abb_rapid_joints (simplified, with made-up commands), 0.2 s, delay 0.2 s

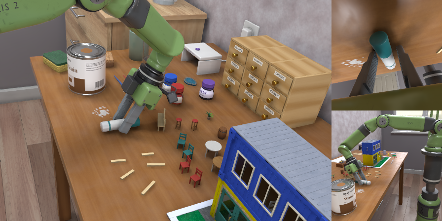R joints -10 79 50 -17 92 -10, 440 124 8, -46 10 -88, -21 -98 0, 39. Camera 75 -467 497, 55 64 -53, 80 -60 11
MoveAbsJ [-10.4,79.4,49.5,-17.0,92.5,-9.6], v10, fine, tool0;
g_MoveTo 39.0;

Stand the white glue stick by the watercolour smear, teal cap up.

MoveAbsJ [-10.5,79.4,49.4,-17.2,92.7,-9.8], v10, fine, tool0;
g_MoveTo 20.0;
